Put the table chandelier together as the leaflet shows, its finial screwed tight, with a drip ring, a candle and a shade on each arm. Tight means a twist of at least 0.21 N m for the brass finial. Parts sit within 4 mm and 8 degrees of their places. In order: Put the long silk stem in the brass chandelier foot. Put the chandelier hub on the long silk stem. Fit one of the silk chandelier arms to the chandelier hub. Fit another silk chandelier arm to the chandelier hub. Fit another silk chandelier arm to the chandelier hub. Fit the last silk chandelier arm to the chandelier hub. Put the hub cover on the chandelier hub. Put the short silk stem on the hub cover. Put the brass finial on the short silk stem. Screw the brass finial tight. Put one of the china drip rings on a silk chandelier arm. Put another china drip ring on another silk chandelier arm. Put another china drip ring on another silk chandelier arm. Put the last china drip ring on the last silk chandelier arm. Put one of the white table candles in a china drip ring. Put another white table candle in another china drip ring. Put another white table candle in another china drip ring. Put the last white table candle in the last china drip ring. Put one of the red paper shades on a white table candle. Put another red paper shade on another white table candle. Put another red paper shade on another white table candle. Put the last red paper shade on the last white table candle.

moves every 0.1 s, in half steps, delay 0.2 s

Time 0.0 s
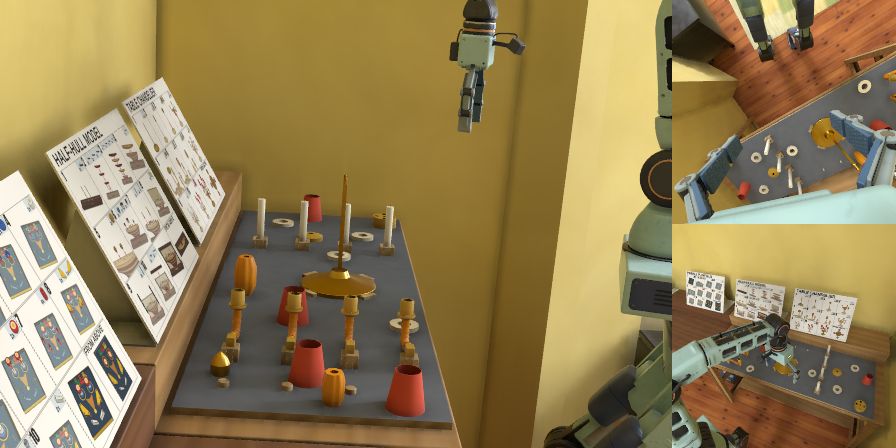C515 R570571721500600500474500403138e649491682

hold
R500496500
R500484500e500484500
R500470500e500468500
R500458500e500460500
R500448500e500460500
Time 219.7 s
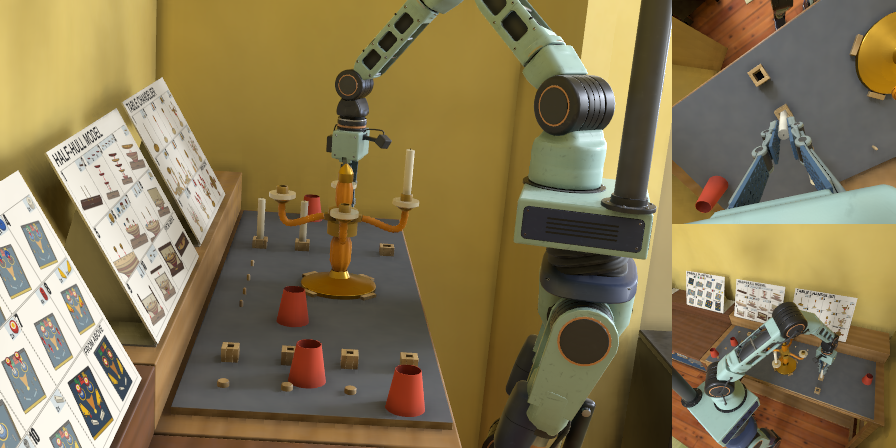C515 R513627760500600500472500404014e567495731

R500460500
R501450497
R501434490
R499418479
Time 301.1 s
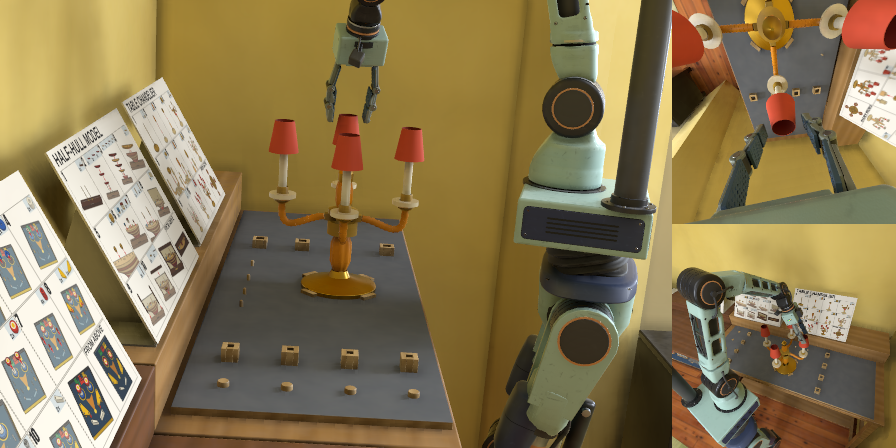C515 R510564727492591541402500481062e593462679

R524436578482500497500
R526444585481500496500
R525456584482500495500
R524470578486500497500
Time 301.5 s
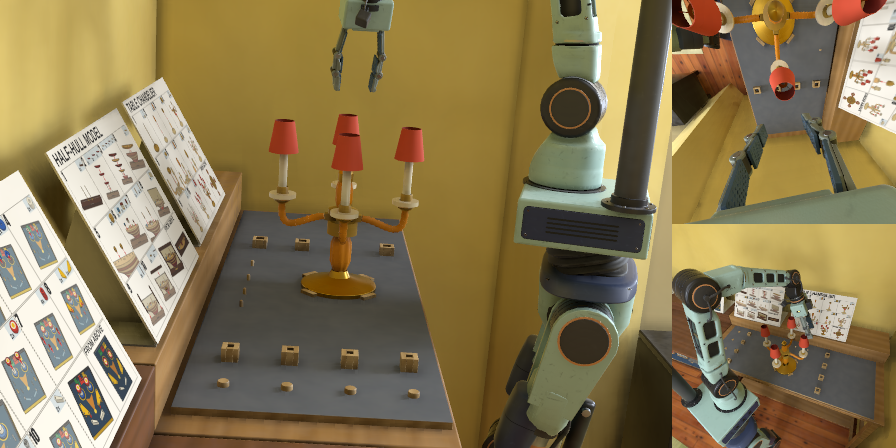C515 R514549740494595530402499481062e594462682

R517492556492500498500
R509508530497500499500
R502510511
R501504502
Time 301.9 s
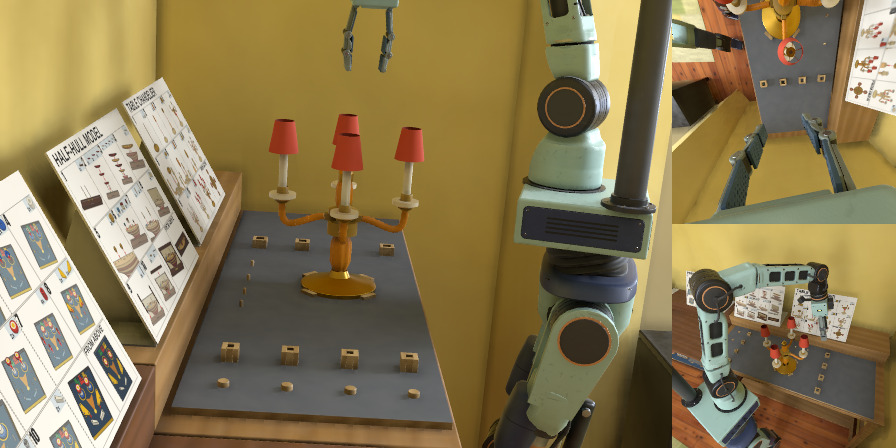C515 R517545755496598521402500481062e589464688

hold
hold
hold
hold
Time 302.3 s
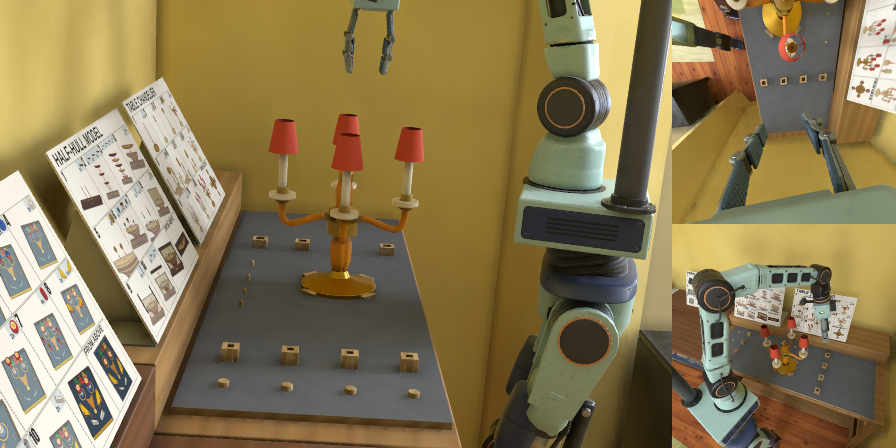C515 R518545755496598521402500481062e590464688

hold
hold
hold
hold
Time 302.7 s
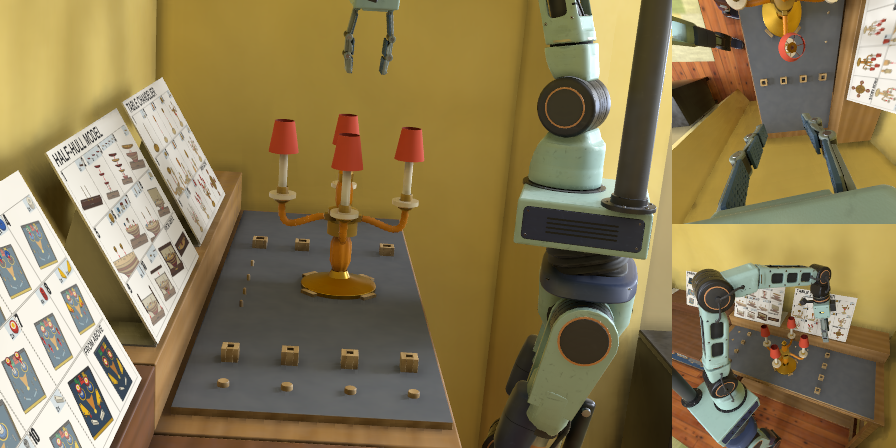C515 R518546755496598521402500481062e590464688

hold
hold
hold
hold
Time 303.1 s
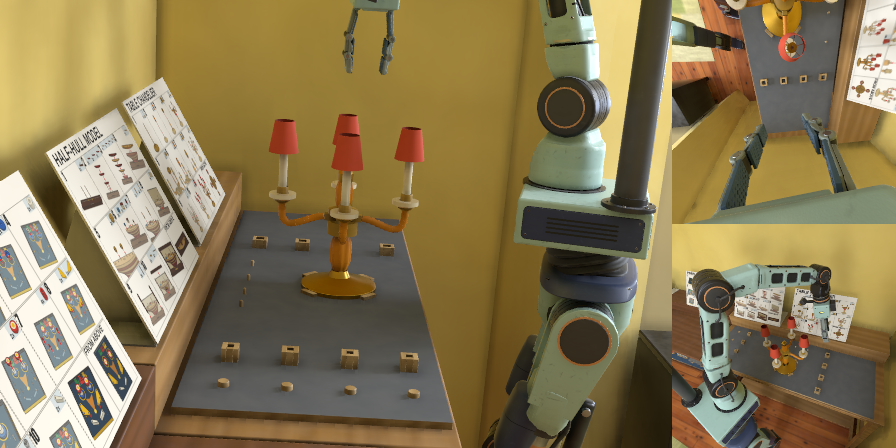C515 R518546755496598521402500481062e590464688

done
